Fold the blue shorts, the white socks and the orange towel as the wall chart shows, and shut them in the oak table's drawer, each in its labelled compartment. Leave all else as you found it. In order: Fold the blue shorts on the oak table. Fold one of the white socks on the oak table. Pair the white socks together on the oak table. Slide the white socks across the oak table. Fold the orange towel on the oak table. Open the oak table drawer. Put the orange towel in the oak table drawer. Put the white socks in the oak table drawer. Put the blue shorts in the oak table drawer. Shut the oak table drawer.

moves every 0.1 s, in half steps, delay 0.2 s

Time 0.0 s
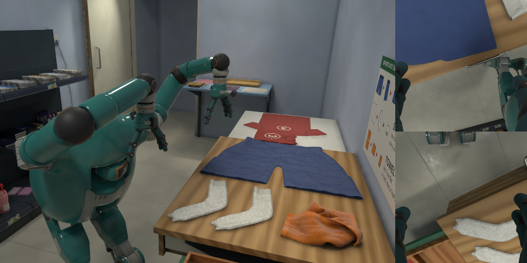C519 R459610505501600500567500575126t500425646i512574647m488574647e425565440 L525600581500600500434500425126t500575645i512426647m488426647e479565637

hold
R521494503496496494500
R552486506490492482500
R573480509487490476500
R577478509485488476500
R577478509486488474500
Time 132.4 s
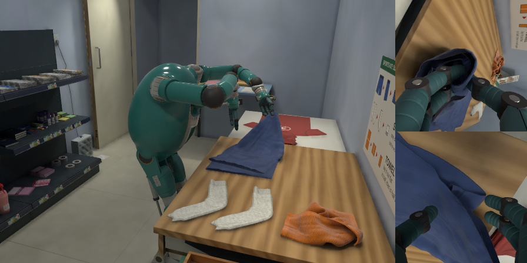C519 R550625637517599500496500600059t500462646i512537647m488538646e519574568 L600618659526557422518418446000t500510645i512497647m488497646e565579778

hold
hold
R500504496503486499500t500504500i500496500m500496500e489496491 L507498494502504501500
R500506491503474499500t500505500i500495500m500495500 L515494487502510501500
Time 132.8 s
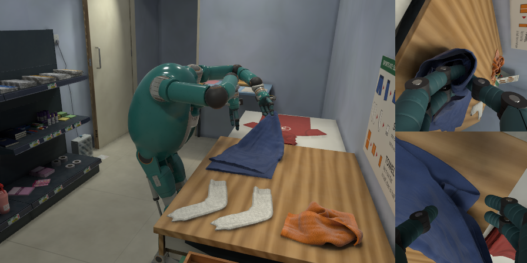C519 R552627641517599500494501600059t500462646i512537647m488538646e520575569 L599618659526557422518418446000t500510645i512497647m488497646e565579778

R500508489503468499500t500505500i500495500m500495500 L515492481503512499500
R500510489503468499500t500505500i500495500m500495500 L515494481503512499500
R500510489503468497500t500503500i500498500m500498500 L516492483502512501500
R500508491503470497500t500511498i500492499m500492499 L516490483502512501500
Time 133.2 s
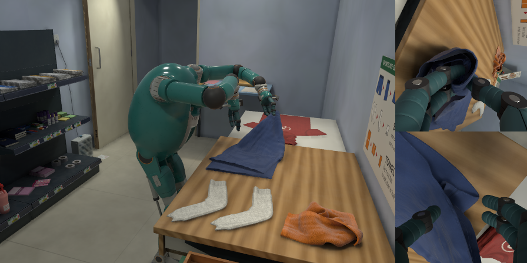C519 R552628640517598504482500598052t500465646i512534647m488534647e517575566 L601617657522558422516419444000t500510645i512497647m488497646e566579775

R500508489503470499500t500503499i500497499m500498499 L516492483503512499500
R500508489503468499500t500509498i500492499m500492499 L515492481503512499500
R500510489503468499500t500496501i500502501m500501501 L515492481502512501500
R502510490503470499500m500502501 L516492483502512501500
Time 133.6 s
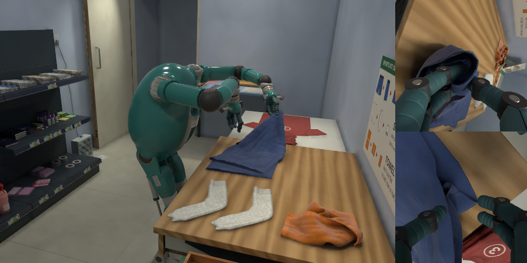C519 R552630637517598510457498590037t500474645i512528646m488528646e513577562 L605616653514560421510420441000t500510645i512497647m488497646e569580769

R502508490503470499500 L516494483503512499500
R500508489503468497500i500501500 L515492481503512499500
R500510491503468497500 L515492481502512501500
R500510489503470499500 L517492481502510501500
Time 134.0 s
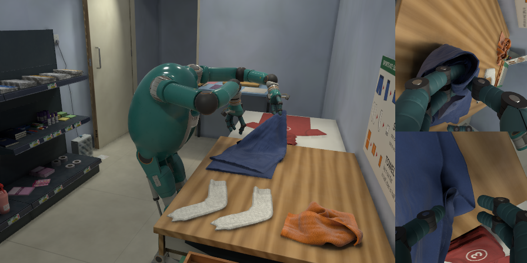C519 R552632635514598516437497578041t500471645i512529647m488528647e510579560 L608614649507561421505421439000t500510645i512497647m488497646e571582763

R502508490503470499500 L516494483503510499500
R502508490503468499500 L516492483503512499500
R500508489503468497500 L516492483504512500500
R500508491503472499500 L515492482502510501500
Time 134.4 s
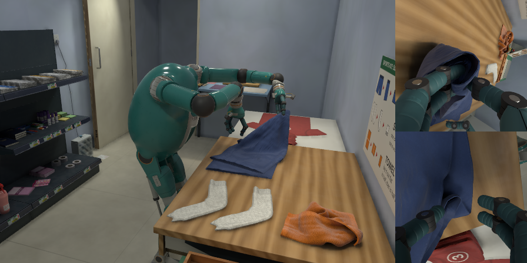C519 R552634633511597521421496561042t500470645i512529647m488529647e507581557 L611613645500563422500422437000t500510645i512497647m488497646e573583755

R501506494503484499500 L508496488500506500500
R501502498500494500500
hold
L501498503500500500500
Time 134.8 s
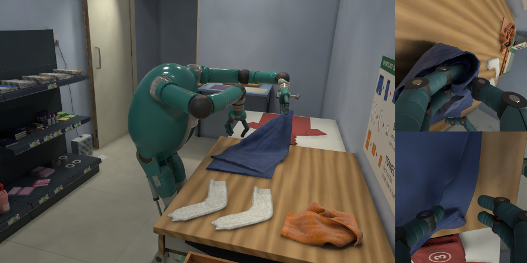C519 R552635631507597525411495545042t500470645i512529647m488529647e505582556 L614612642494564423495423436000t500510645i512497647m488498646e574583748

hold
hold
hold
R499500502
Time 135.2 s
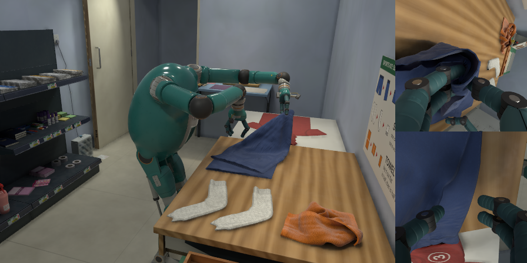C519 R552635631507597524410495544042t500470645i512529647m488529647e505582556 L614612642494564424495423436000t500510645i512497647m488498646e574583748

hold
hold
L500500500
hold
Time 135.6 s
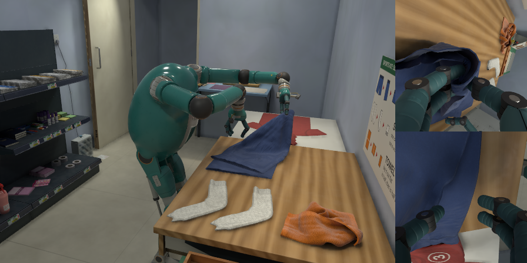C519 R552635631507597524410495544042t500470645i512529647m488529647e505582556 L614612642494564423495423436000t500510645i512497647m488498646e574583748

hold
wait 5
R495500496
R476502471e463486479
R453504448
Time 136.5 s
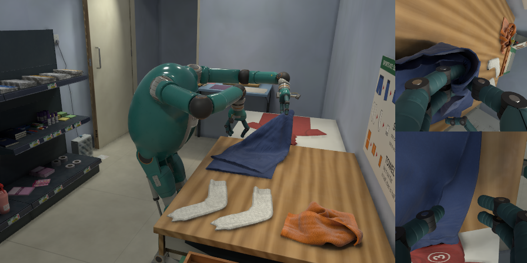C519 R552635631507597524410495544042t500470645i512529647m488529647e505582556 L614612642494564424495423436000t500510645i512497647m488498646e574583748

R441504436
R441506436
R443504437
R441504436
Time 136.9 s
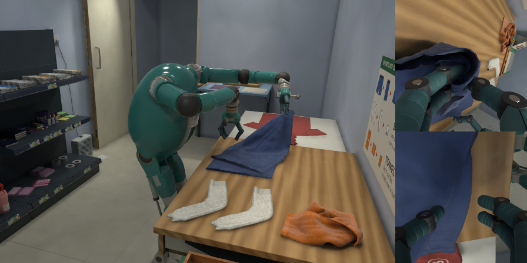C519 R542636620507597524410496544042t500470645i512529647m488529647e493579550 L614612642494564424495423436000t500510645i512497647m488498646e574583748

R442504434
R442504434
R442504434
R446504440500500500500 L500500500
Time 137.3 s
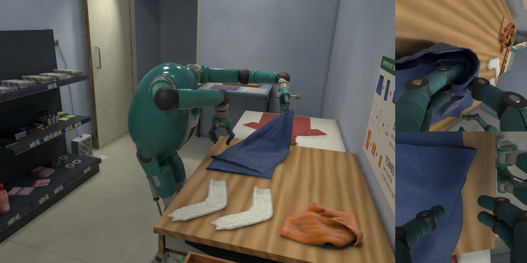C519 R530637606507597524410496544042t500470645i512529647m488529647e472572544 L614612642494564423495423436000t500510645i512497647m488498646e574583748

R466502463
hold
hold
hold
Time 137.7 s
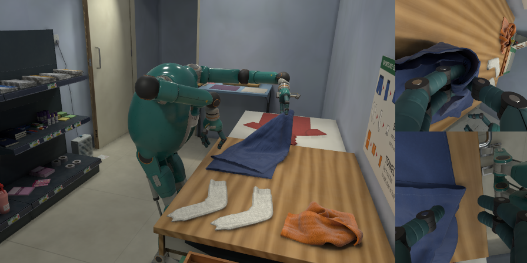C519 R521638596508597524410496544042t500470645i512529647m488529647e454562545 L614612642494564423495423436000t500510645i512497647m488498646e574583748

R500500500
R498500499500502500500t500504500i500496500m500496500
R500502500499516502500t500506499i500495499m500495499
R502504501499530506500t500503500i500497500m500497500
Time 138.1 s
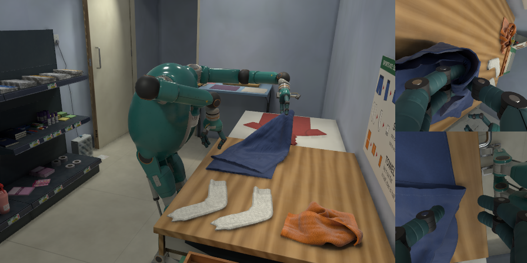C519 R521638596507597524410496544041t500470645i512529647m488529647e455562545 L614612642494564424495423436000t500510645i512497647m488498646e574583748

R504506502499538506500t500507499i500494499m500494499
R504506502498538505500t500499500i500500501m500500501
R504504502498538505500i500501500m500501500
R504504502497538507500
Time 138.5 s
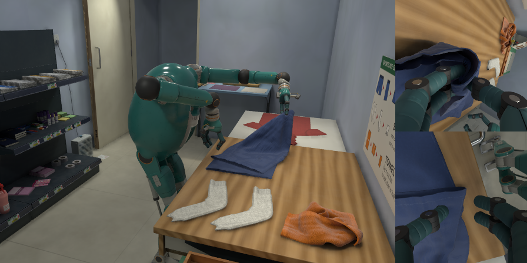C519 R521638596509597522420493560031t500475645i512524646m488524646e455562545 L614612642494564424495423436000t500510645i512497647m488498646e574583748

R502504501497538507500m500501500
R504504502499538506500
R504504502499538506500
R502504501497538507500
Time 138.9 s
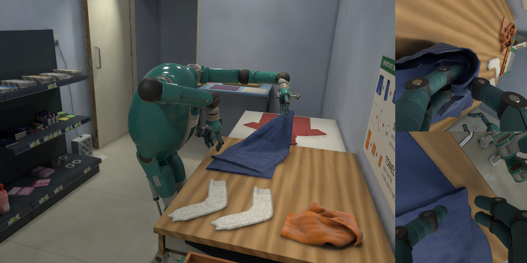C519 R522639596510598517443492582034t500474645i512525647m488525646e457564545 L614612642494564424495423436000t500510645i512497647m488498646e574583748

R504504502497538507500
R504504502498538505500e515504500
R504504502498538505500
R502504501498538505500
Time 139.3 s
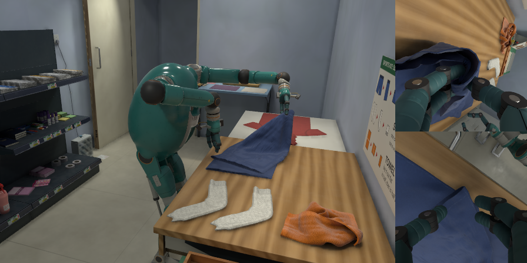C519 R523640597510599513469491595034t500474645i512525647m488525647e459566544 L614612642494564424495423436000t500510645i512497647m488498646e574583748

R504504502499538506500
R504504502499538508500
R504506502497538507500
R504506502498538505500
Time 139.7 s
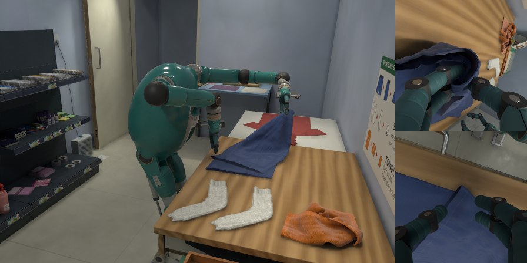C519 R523641597509599509494491599034t500474645i512525647m488525647e463567544 L614612642494564423495423436000t500510645i512497647m488498646e574583748

R504504502498538505500
R504502500497538507500
R504504500499538506500
R504506502499540506500
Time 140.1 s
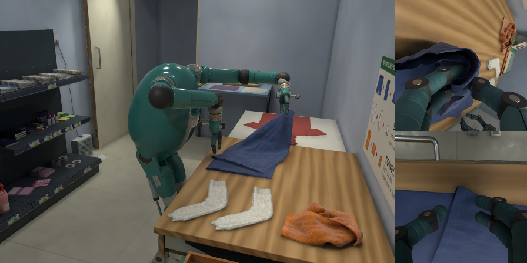C519 R524642597506600505526494596034t500474645i512525647m488525647e467570544 L614612642494564424495423436000t500510645i512497647m488498646e574583748

R502506501497538507500
R502506501498534505500
R502512501498522504500
R500520500
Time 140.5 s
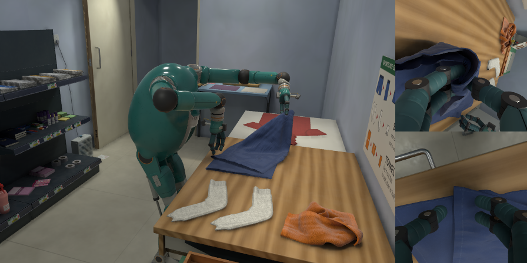C519 R525643597502600502552497585034t500474645i512525647m488525647e471573544 L614612642494564424495423436000t500510645i512497647m488498646e574583748

R500522500
R500522500
R500524500
R500522500
